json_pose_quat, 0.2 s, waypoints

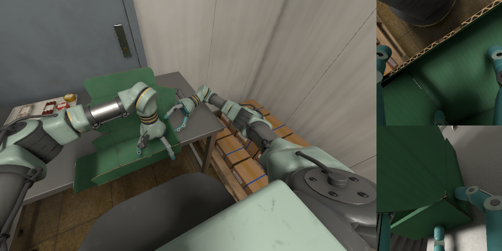R 541 -133 67, -24 95 -19, 30 -11 -95, 68, tips 0 -34 147, 30 17 147, -50 29 147. L 435 -53 36, -14 -1 -99, 5 100 -1, 142, tips 0 82 147, 71 -41 147, -72 -42 146. Base. Camera 98 -34 527, 60 -28 -75, -42 -91 0
{"right": {"position": [0.541, -0.133, 0.067], "rotation": [0.636, -0.746, -0.198, -0.005], "gripper": 0.068, "thumb": [0.000, -0.034, 0.147], "index": [0.030, 0.017, 0.147], "middle": [-0.050, 0.029, 0.147]}, "left": {"position": [0.435, -0.053, 0.036], "rotation": [0.071, -0.027, -0.997, 0.005], "gripper": 0.142, "thumb": [0.000, 0.082, 0.147], "index": [0.071, -0.041, 0.147], "middle": [-0.072, -0.042, 0.146]}, "base": [0.000, 0.000, 0.000]}

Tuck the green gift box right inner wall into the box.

{"right": {"position": [0.543, -0.133, 0.066], "rotation": [0.635, -0.744, -0.209, -0.006], "gripper": 0.050, "thumb": [0.000, -0.033, 0.146], "index": [0.029, 0.017, 0.147], "middle": [-0.036, 0.021, 0.147]}, "left": {"position": [0.440, -0.067, 0.037], "rotation": [0.070, -0.001, -0.998, 0.003], "thumb": [0.000, 0.082, 0.146], "index": [0.071, -0.042, 0.146], "middle": [-0.073, -0.044, 0.145]}}
